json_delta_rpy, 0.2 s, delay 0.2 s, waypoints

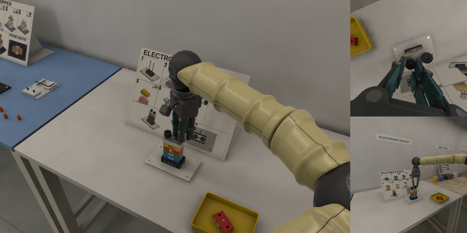R 751 -28 145, -1 0 -100, 52 85 -1, 22. Base. Camera 200 -351 744, 65 41 -64, 54 -84 1

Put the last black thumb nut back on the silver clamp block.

{"arm": {"position": {"x": -4.1, "y": -4.6, "z": -2.2}, "rotation": {"roll": -0.1, "pitch": -0.3, "yaw": -30.9}, "grip": 0.00}, "base": {"forward": 0.6, "left": 0.0, "turn_left": 0.0}}
